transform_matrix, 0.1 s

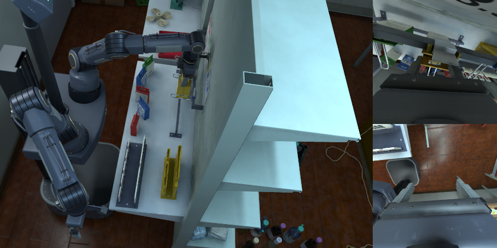R 226 -548 223, 0 0 -100, 0 -100 0, 110. L 529 122 260, -13 -3 -99, 18 -98 0, 65. Base. Camera 459 -895 1436, 7 55 -83, 99 7 13
right matrix: 1.000 0.000 -0.003 0.226 0.000 -1.000 -0.001 -0.548 -0.003 0.001 -1.000 0.223; gripper: 0.110
left matrix: 0.975 0.179 -0.132 0.529 0.177 -0.984 -0.027 0.122 -0.134 0.003 -0.991 0.260; gripper: 0.065
base: 0.000 0.000 0.000

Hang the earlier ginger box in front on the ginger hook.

left matrix: 0.975 0.180 -0.130 0.529 0.178 -0.984 -0.028 0.123 -0.133 0.004 -0.991 0.260; gripper: 0.080
